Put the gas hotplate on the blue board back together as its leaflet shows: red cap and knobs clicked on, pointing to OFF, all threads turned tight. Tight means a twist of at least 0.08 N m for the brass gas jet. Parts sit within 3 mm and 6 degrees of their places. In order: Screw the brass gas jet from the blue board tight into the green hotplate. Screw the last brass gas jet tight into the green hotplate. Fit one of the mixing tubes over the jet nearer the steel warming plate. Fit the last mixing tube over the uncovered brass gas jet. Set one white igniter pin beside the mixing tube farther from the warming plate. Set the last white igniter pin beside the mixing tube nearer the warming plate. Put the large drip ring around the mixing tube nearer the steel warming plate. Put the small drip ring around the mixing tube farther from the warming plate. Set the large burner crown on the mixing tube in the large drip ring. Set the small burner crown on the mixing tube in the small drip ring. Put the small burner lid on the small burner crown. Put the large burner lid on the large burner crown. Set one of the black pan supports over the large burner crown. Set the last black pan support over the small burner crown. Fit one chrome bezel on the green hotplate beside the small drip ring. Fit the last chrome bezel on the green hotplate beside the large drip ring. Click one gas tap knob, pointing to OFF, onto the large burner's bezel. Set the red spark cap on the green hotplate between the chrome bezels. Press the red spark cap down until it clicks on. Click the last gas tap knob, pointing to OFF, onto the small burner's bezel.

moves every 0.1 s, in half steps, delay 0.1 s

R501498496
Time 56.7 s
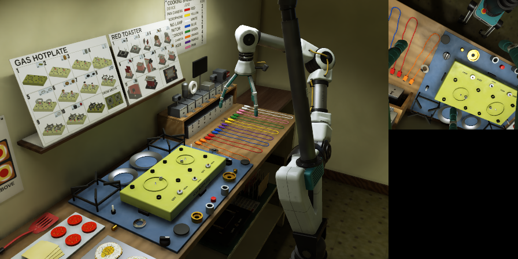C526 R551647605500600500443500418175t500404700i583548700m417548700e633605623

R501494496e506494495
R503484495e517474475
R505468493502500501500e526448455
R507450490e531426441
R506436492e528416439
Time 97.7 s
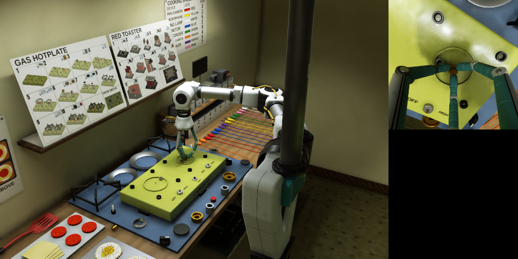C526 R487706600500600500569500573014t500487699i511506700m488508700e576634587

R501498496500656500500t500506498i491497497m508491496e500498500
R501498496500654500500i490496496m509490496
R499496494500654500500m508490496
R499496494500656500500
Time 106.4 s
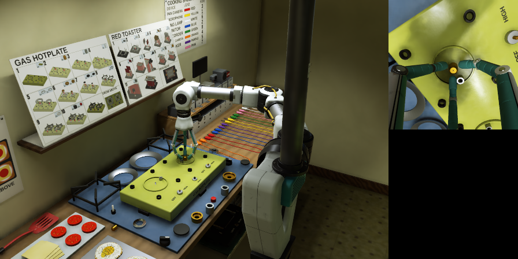C526 R487706600500600500499500400024t500482700i516508700m484509700e576634587

R502506497500502500500t500505500i494498500m506497500
R501502496500506500500t500505500i494497500
R499500497500518500500t500505500i494497499m506497499
R499498497500530500500t500505498i493496497m507496497
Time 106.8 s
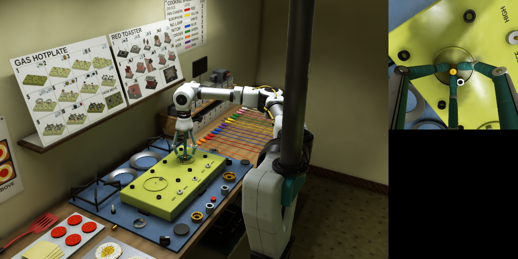C526 R487707600500600500499500400015t500485700i512507700m488507700e576634587

R499498497500540500500t500512495i483491493m516490493
R499498497500546500500t500519491i474486487m525485487
R499498497500550500500t500520492i472486487m525484487
R499496497500550500500m523482488
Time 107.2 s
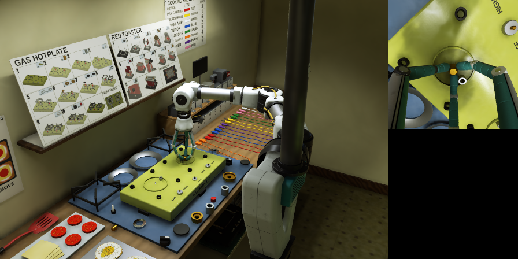C526 R487707600500600500481500402012t500487699i512505700m491507699e575635587

R501496496500550500500i471489487
R499496497500550500500t500512496i478496492m514484493
R501496496500552500500t500514496i475497491m513482492
R501496496502552501500t500516495i472497490m515479491
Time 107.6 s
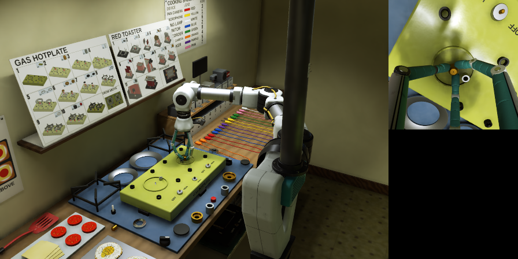C526 R487707600500600500452500412012t500487698i514502699m493509699e575635587

R501496496503552499500t500518493i469495488m518479489
R499496497500552500500t500520492i468494487m519478488
R499494497500552500500
R499494497500552500500i468495487m519477488e500496500
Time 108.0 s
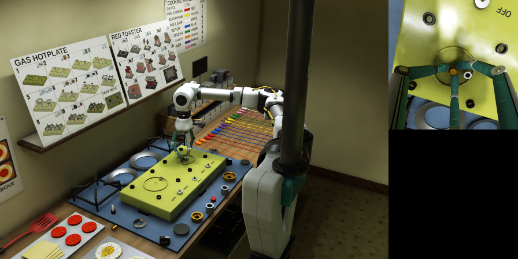C526 R487707600500600500433500426012t500487698i513503699m492508699e575635587

R499494497500550500500
R499494497500548500500i468496487m518476488
R499494497500536500500
Rt500514495i475497491m513481492
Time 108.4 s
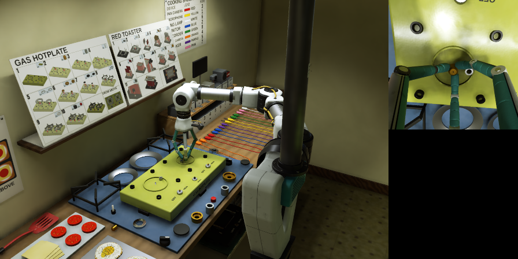C526 R487707600500600500414500449012t500487698i513503699m493508699e575635587

R501494496t500505499i491499498m504493498
Rt500499500i501501500m500499500
R501492496t500499500i502502500m499500500
R501490496t500499500i502502500m498499500
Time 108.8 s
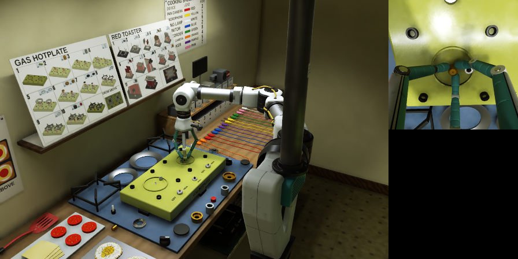C526 R487707600500600500411500455015t500485699i514502700m492510700e575634587

Rt500499500i502502500m498500500
Rt500495499i505504500m493502499
Rt500494500i503505500m492502500
Rm494500500
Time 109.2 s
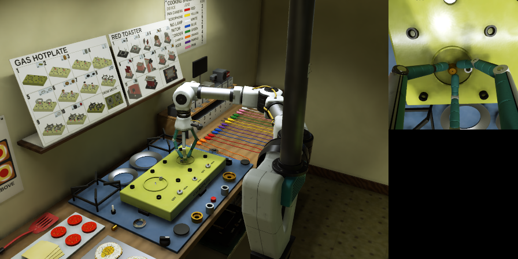C526 R487706600500600500411500455024t500481699i518506699m487511699e575634587

Rt500500501i500503500
Rm499499500
R501494496t500499500i501502500m498501500
R495476489500496500500
R487456476500490500500i501501500m498501500
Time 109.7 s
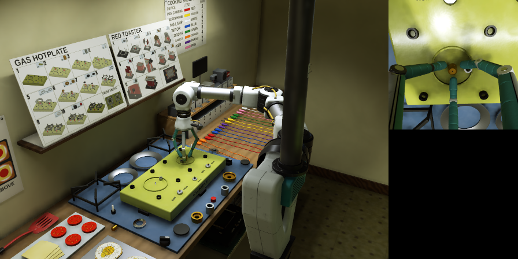C526 R487706600500600500411500455030t500478699i519511700m482511699e575634587

R466454447503476499500m499500500
R446466416503464499500
R431484392501452498500
R422492381501448498500
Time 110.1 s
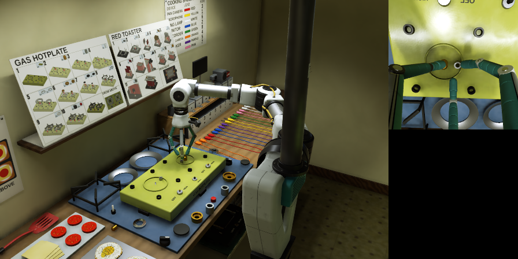C526 R483701594500600500415500447032t500477699i519511700m481511699e572633587

R420496377501444498500e415496490
R420496377501444498500e408494485
R420496377501444498500e406494481
R422498378501444498500e402498476
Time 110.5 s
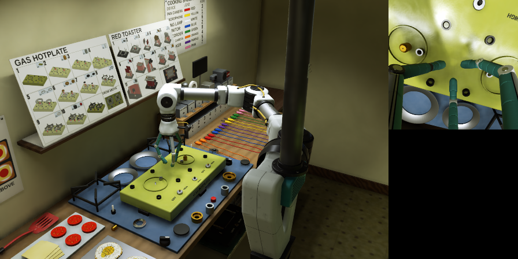C526 R470700574501600501437502422032t500477699i519511700m481511699e555631585

R422498378501446498500e403498472
R422498378501446498500e402496466
R422498378499446497500
R422498378499444497500
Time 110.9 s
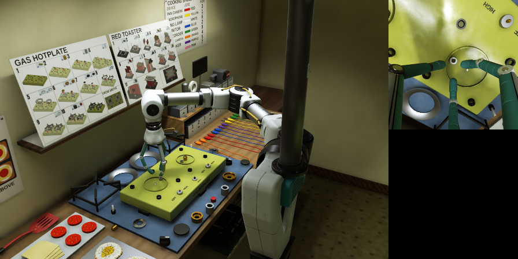C526 R457700555502600503462503407032t500477699i519511700m481511699e538631579

R422498378499444497500
R420498377500444500500
R420498377500444500500
R423498376500444500500
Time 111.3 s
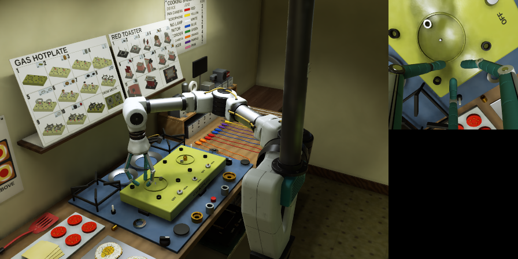C526 R445700537503600503492503400032t500477699i519511700m481511699e522630570

R422498378501444498500
R422502378499446497500
R425520383499448497500
R431542392499452497500
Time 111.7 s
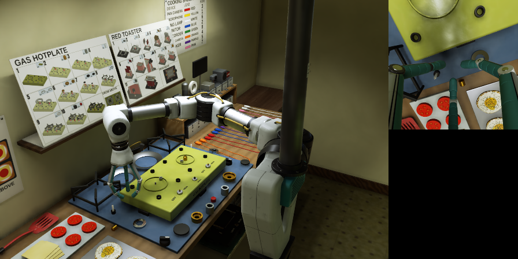C526 R433700518503600504521503402032t500477699i519511700m481511699e506631557

R445572414500462500500
R461590437500472500500
R479588464
R491570482
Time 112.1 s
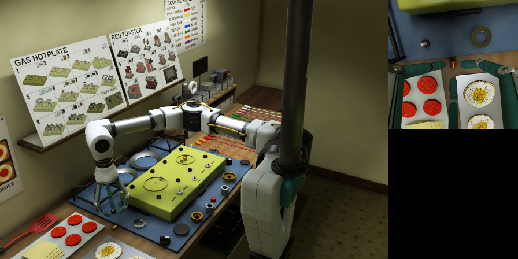C526 R424711505504600504541502409032t500477699i519511700m481511699e498637547

R497542493
hold
hold
hold
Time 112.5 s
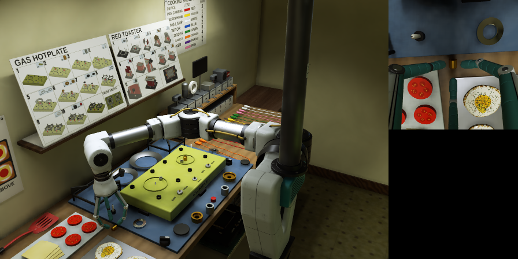C526 R423718504503600504543502410032t500477699i519511700m481511699e497640546

hold
R503512499500498500500
R504526501
R504536501
R503534499
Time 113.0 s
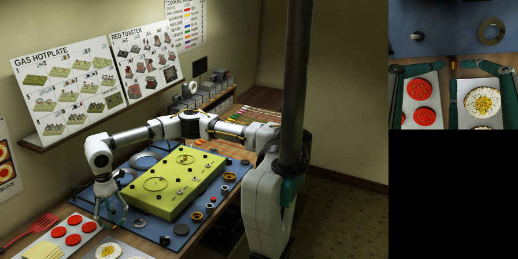C526 R423721504503600504543502410032t500477699i519511700m481511699e498641547

R499524494
R495512489
R495504489
hold
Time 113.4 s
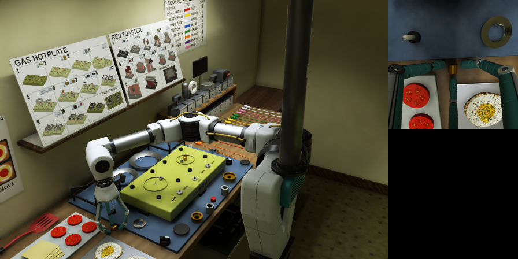C526 R423725504503600504543502410032t500477699i519511700m481511699e497643546

hold
Rt500502500i497499500m502499500
Rt500508500i493496500m507496500
Rt500510500i496497500m508495500
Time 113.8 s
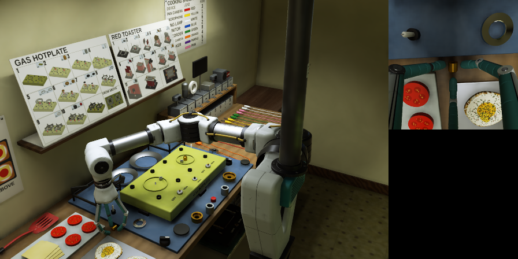C526 R423725503503600504543502410029t500479699i518511700m482510699e497643546

Rt500504500i496497500m504498500
Ri498498499
Rt500503498i491495497m504498498
Rt500508497i488493495m509495496
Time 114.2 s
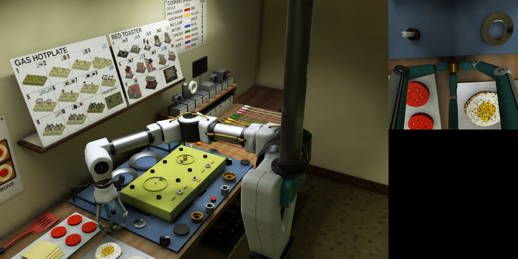C526 R423725503503600504543502410017t500484699i513508699m489507699e497643546

Ri490494496
Rt500508498i493492497m505497498
Rt500507498i495492498m502499499
Rt500505499i497493499m501499500
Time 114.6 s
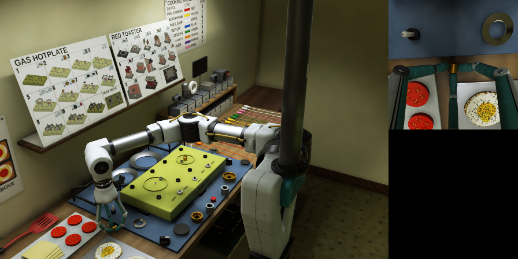C526 R423725503503600504543502410012t500486699i511509699m492505697e497643546

hold
Ri496492498
R501492498502498501500
R501470498502496501500
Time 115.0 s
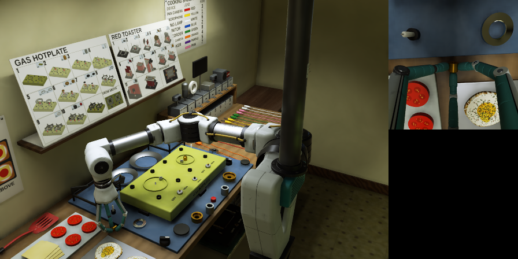C526 R423725503503600504543502410013t500485699i513508700m492505697e497643546

R501444498503488502500
R503436499506466502500
R507444500512440501500
R509464504517420500500t500506498i494493497
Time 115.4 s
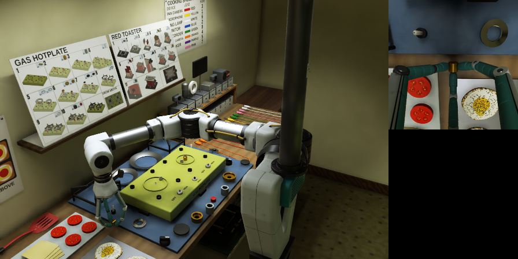C526 R423718504502600506552504414013t500485699i513508700m492505697e497640546

R511480505520410499500i494492497
R511490505522406496500t500507498
R511496505523406494500
R510498507526406491500i493492497
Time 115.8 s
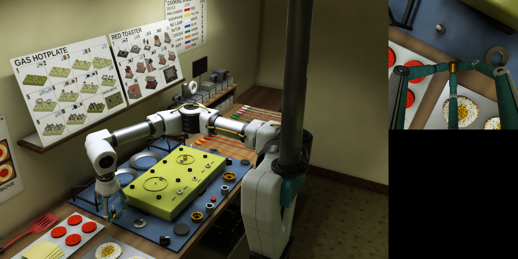C526 R424715506496598518588512454013t500485699i513508699m492505697e497634547

R510498507527406489500
R511500505526406487500i493491497
R511500505527408485500i493491496m502498499
R510500507530410482500t500508497
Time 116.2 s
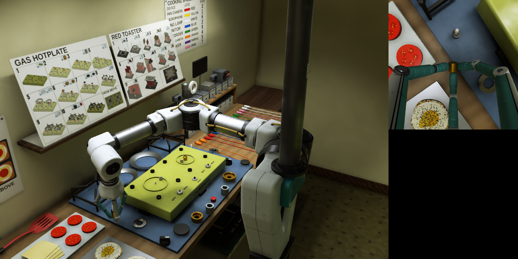C526 R425715508491595528600509504013t500485699i513508699m492504697e497630547

R510500507531410480500
R510498507533410477500t500507498
R510498507534412475500i493490496
R510500507537414472500
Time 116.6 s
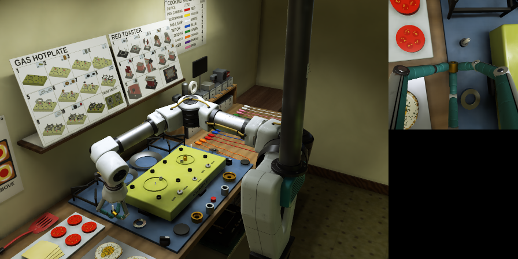C526 R426715510485591538586493550013t500485699i513507699m492504697e497626545

R508500506538414470500
R509500504537416467500
R510500507538418466500e490466476
R510500507539420464500
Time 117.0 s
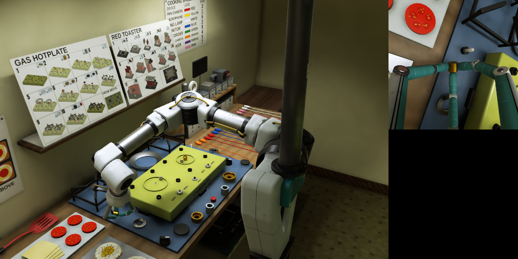C526 R427714512480585548553469579013t500485699i513507699m492504697e495621542

R512500508542420461500
R510500507543422459500
R510500507543424455500
R510500507545426453500
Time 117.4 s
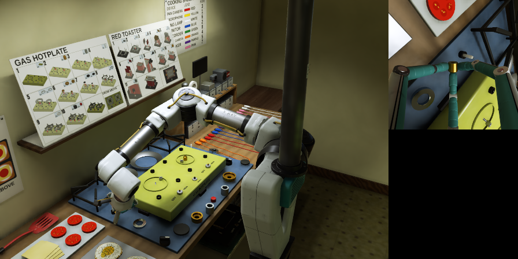C526 R428714514474578557509443582013t500485699i513507699m492504697e493616537

R510500507546428451500
R510500507546430451500
R510502507547432450500
R509502508548434448500i493491497m501499500
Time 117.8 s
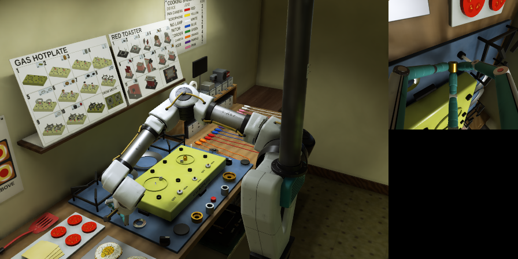C526 R429714516471571564469430564013t500485699i513507699m492504697e491614533

R509502508550436445500
R509500508551438443500
R509500508551440443500e484498457
R510500507551444443500t500508497i492490496e486508468
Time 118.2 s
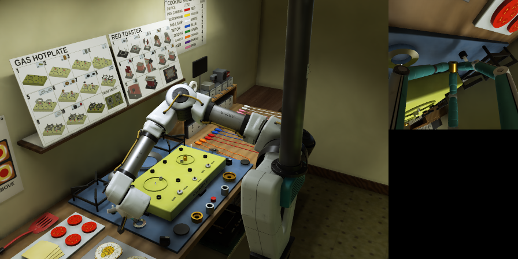C526 R430714519466561572428434523013t500485699i513507699m492504698e488610524

R510504507550450445500e484518470
R507510505541460455500e485522475
R505514503530474467500e489524485
R503512499517486483500e493520493
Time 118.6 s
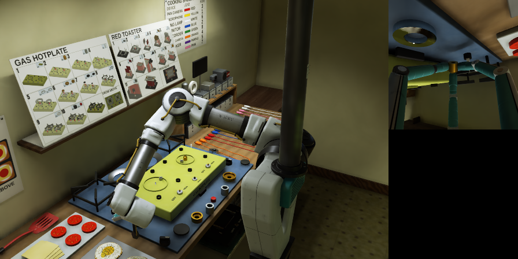C526 R431715520464553576413452492013t500485699i513507699m492504698e487612520

R503506499508494491500e497514501
hold
hold
hold
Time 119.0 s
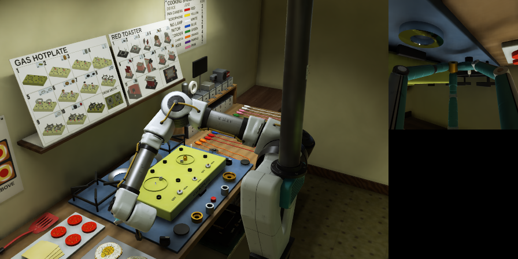C526 R431716521463551578411457486013t500485699i513507699m492504698e486614519

hold
R499500497
R501504498502500501500
R502506497e497512501
R502508497503498502500e495522504
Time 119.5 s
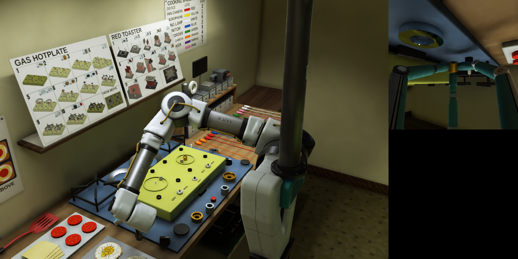C526 R431717521463551578411457486013t500485699i513507699m492504698e486614519

R501508496505498503500e496528509
R502508497506500502500e496532509
R501508496506500502500
R501506496
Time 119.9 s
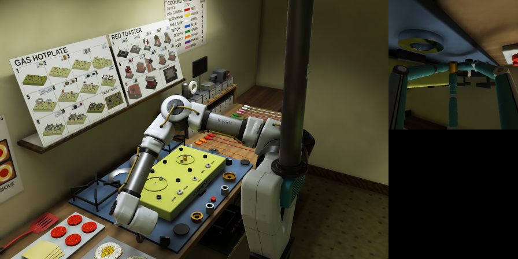C526 R432718520462549579411456484013t500485699i513507699m492504698e485618520

R501506496503500502500
R501508496
R502508497
hold
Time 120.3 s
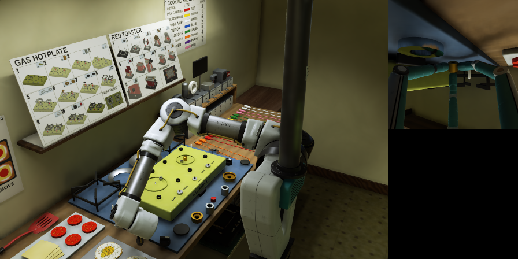C526 R431720520462547579412456484013t500485699i513507699m492504698e484621519

R501502498
hold
hold
hold
Rt500506499i494493498
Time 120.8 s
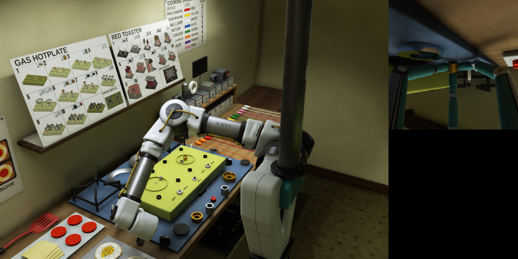C526 R432720520462547579412456484013t500485699i513507699m492504698e484621519

Rt500502500i498498499m500499500
Rt500499500i501500500m499500500
Ri501500500m499501500
Rt500498500i501501500m498502500
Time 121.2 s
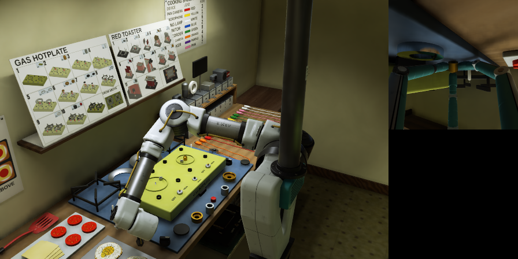C526 R432720520462547579412456484015t500484699i514508700m492504698e484621519

Rt500498500i502501500m497502500
Rt500494500i505503500m493504501
Rm492505501
Rt500497500m493504501
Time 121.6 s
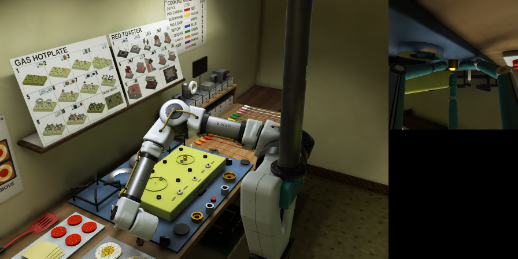C526 R432720520462547579412456484028t500478699i519511700m485508698e484621519

hold
Rm498502501
R499494497
R499492497
Rm499500500
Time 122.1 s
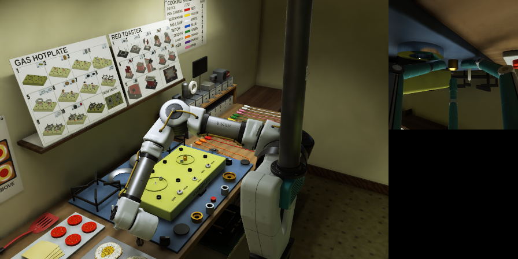C526 R431720520462547579412456484032t500477699i520511700m481511699e484621519

R502494497
hold
hold
hold
R499492497497504508500t500501500i499499500m501499500
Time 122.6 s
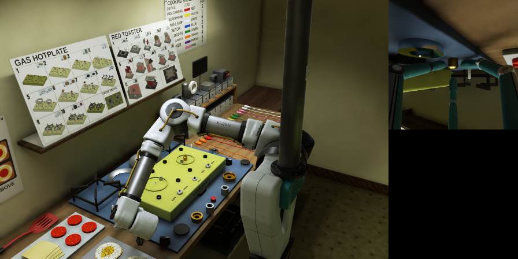C526 R432719520462547579412456484033t500477699i520511700m480511699e485621519

R499488497494510515500t500503499i494497498m505497498
R501480498489516524500t500501500i499500500m501499500
R501474498482520529500t500502500i496498499m504498499
R501470498475520526500t500499501i502501501m498501501
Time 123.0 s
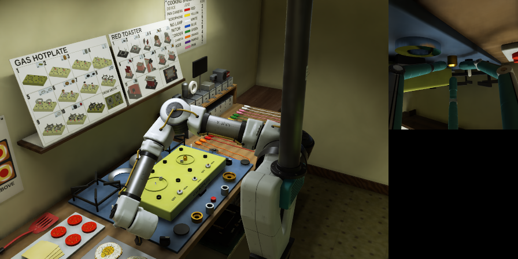C526 R432718520462547580415449490027t500479699i517510699m483510699e485620521

R500468500469518520500
R499472502463514508500
R498476503459510496500
R498482503457504485500
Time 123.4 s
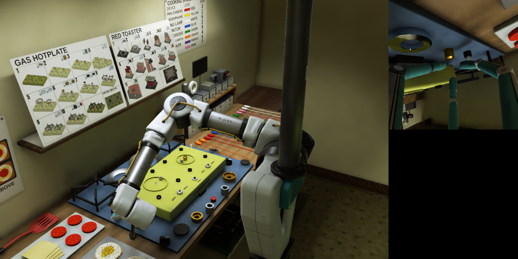C526 R432714520465557575420440508029t500479699i518510700m482510699e489616530

R498486503457498478500
R498488503457494475500
R498488503456492472500
R497490505456490472500
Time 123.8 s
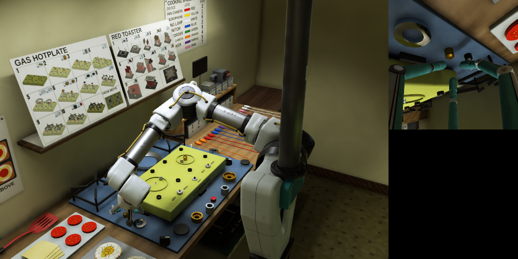C526 R432714520472576559414453520029t500479699i518510700m482510699e497614542

R494490505455490474500
R497492505457490475500
R495492507455490476500
R497494505455488476500
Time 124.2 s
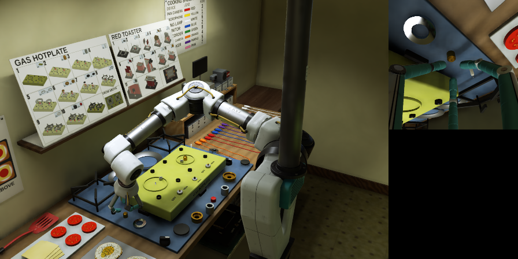C526 R432713520482591538407472524029t500479699i518510700m482510699e504617553

R495496507455488476500
R495496507455488476500
R495496507457490478500
R497496505465492483500
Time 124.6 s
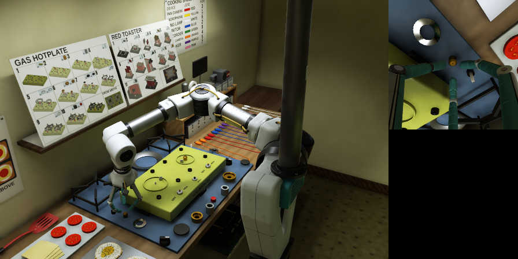C526 R432714520492598518404487523029t500479699i518510700m482510699e508622558

R499496502475494487500
R500498500486496493500
hold
hold
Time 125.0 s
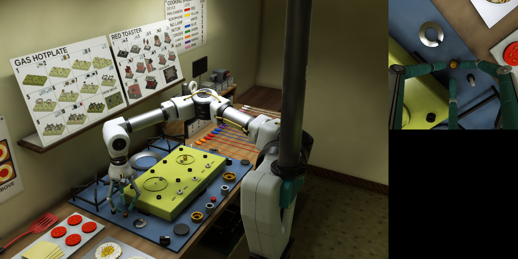C526 R432713520500600501402500521029t500479699i518510700m482510699e510627561

hold
hold
R501516496
R499534497
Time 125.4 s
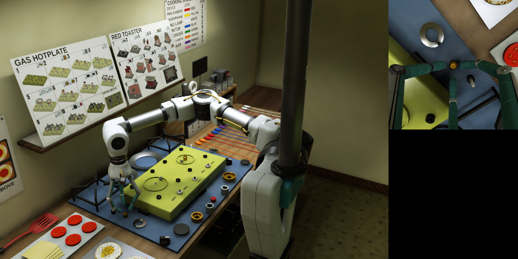C526 R432714519500600500402500520029t500479699i518510700m482510699e510628561

R501544498
R501542498
hold
R501514496
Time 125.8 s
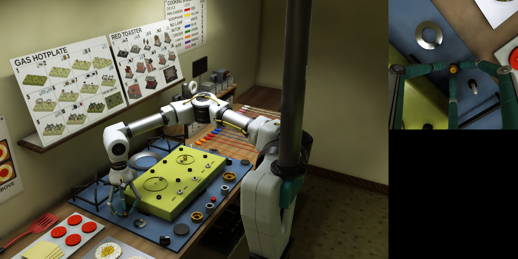C526 R432720520500600500402500520029t500479699i518510700m482510699e509631560

hold
Rt500503500i498499500m502499500
Rt500505500i496497500m504498500
Rt500505500i496497500m504498500
